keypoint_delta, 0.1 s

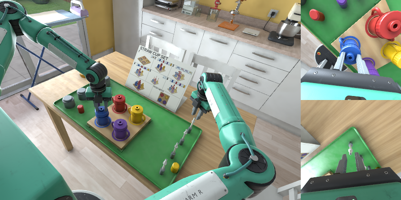R 290 568 539, 0 100 0, 48 0 -88, 24. L -186 594 564, 0 100 -1, 100 0 10, 34. Base. Camera 721, 7 67 74, 99 -10 0

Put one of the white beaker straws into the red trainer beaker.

R500500500 L500502500466499497533499503 B500500500
